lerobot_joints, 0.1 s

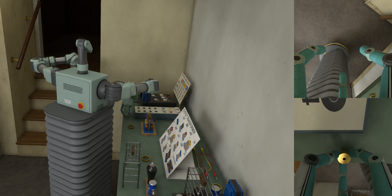R joints 85 19 -106 93 -121 86 49, 492 -61 880, 0 0 -100, -100 -3 0, 22, tips 0 -17 146, 19 11 146, -16 9 146. L joints 91 75 -83 116 -127 120 1, 399 401 1049, 1 0 -100, 100 0 1, 81, tips 0 48 146, 42 -25 146, -42 -24 147. Torso joints 419. Base. Camera -1159 -1000 1779, 84 39 -36, 45 -89 8
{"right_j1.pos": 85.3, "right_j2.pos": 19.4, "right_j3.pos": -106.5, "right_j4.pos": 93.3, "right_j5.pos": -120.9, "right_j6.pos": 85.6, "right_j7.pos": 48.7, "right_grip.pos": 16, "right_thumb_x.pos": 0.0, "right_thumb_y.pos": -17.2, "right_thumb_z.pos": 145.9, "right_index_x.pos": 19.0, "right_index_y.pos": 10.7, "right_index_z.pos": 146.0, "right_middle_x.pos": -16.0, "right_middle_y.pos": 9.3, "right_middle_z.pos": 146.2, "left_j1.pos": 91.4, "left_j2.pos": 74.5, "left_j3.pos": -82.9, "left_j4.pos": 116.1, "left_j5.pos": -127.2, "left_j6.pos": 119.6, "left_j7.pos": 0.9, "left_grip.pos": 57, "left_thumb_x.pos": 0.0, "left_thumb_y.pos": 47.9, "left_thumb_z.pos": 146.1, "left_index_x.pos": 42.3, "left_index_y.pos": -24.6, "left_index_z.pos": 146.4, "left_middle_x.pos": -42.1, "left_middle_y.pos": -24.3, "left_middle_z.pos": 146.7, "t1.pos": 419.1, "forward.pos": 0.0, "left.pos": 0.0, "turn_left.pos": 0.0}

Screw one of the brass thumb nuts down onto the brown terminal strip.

{"right_j1.pos": 92.1, "right_j2.pos": 21.9, "right_j3.pos": -106.3, "right_j4.pos": 97.6, "right_j5.pos": -116.2, "right_j6.pos": 88.3, "right_j7.pos": 36.6, "right_grip.pos": 5, "right_thumb_x.pos": 0.0, "right_thumb_y.pos": -10.0, "right_thumb_z.pos": 142.7, "right_index_x.pos": 9.3, "right_index_y.pos": 5.8, "right_index_z.pos": 141.7, "right_middle_x.pos": -5.3, "right_middle_y.pos": 3.4, "right_middle_z.pos": 141.2, "left_j1.pos": 91.4, "left_j2.pos": 74.5, "left_j3.pos": -82.9, "left_j4.pos": 116.2, "left_j5.pos": -127.2, "left_j6.pos": 119.6, "left_j7.pos": 1.0, "left_grip.pos": 57, "left_thumb_x.pos": 0.0, "left_thumb_y.pos": 47.8, "left_thumb_z.pos": 146.1, "left_index_x.pos": 42.0, "left_index_y.pos": -24.4, "left_index_z.pos": 146.4, "left_middle_x.pos": -41.8, "left_middle_y.pos": -24.0, "left_middle_z.pos": 146.7, "t1.pos": 419.2, "forward.pos": 0.0, "left.pos": 0.0, "turn_left.pos": 0.0}
